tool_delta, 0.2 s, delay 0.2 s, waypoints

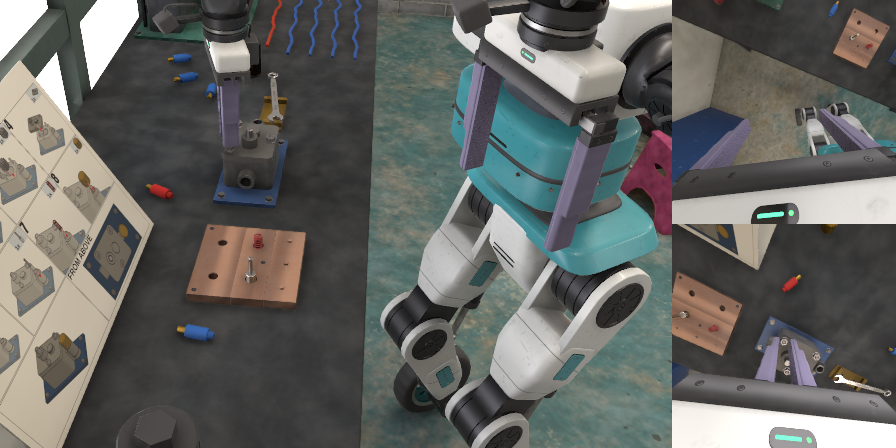R -131 625 979, 0 100 0, -27 0 96, 19. L 197 422 577, 0 100 0, -44 0 90, 128. Base. Camera 727, 4 63 78, 100 -6 0

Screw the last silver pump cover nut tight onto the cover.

R500500515500500420481 L500500500 B500500500
